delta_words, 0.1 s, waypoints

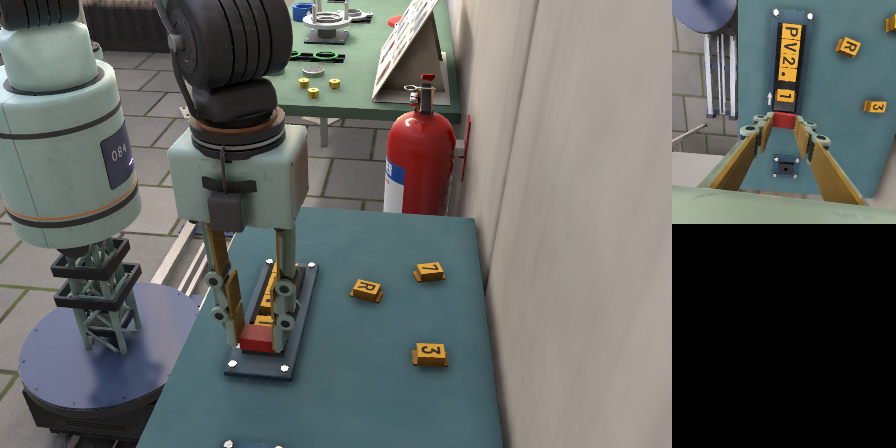R -92 486 521, 0 100 -1, 99 0 -17, 41. Base. Camera 562, 0 55 83, 100 0 0

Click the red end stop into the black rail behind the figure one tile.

R right 1 down 15 away 12 ccw 2 close 11 B500500500
